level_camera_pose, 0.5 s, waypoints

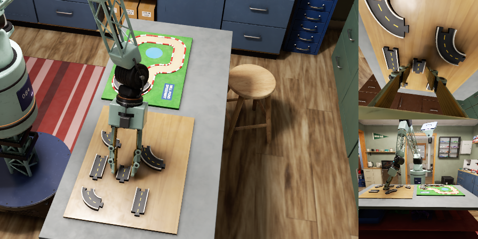R -130 1216 865, -7 88 -48, 99 0 -14, 56. Camera 1262, 4 74 67, 100 -5 0
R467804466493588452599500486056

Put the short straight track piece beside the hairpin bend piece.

R467804466493588452599500486035
